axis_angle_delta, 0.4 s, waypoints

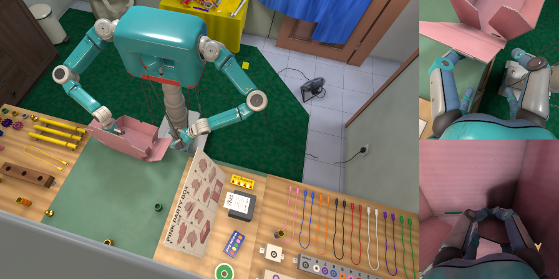R 438 -197 26, 10 -2 -99, 62 -78 8, 4, tips 0 -7 124, 6 0 121, 0 10 122, -8 0 123. L 380 156 60, 21 -69 -69, -53 -68 51, 99, tips 0 56 123, 55 0 123, 0 -56 123, -56 0 123. Base. Camera 933 481 1253, -45 -11 -88, -25 97 1

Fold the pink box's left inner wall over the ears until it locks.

right position: -0.1 0.0 -0.5; rotation: 0.39 0.91 0.15 0.6; gripper: 0.0; thumb: 0.0 1.8 -1.2; index: -2.1 -0.1 -1.5; middle: 0.0 -2.2 -1.4; ring: 2.4 -0.1 -1.8
left position: 0.0 -0.3 -0.1; rotation: 0.90 -0.43 0.03 0.2; gripper: 9.8; thumb: 0.0 0.0 0.0; index: 0.0 0.0 -0.1; middle: 0.0 0.1 0.0; ring: 0.0 0.0 0.0
base: 0.0 0.0 0.0
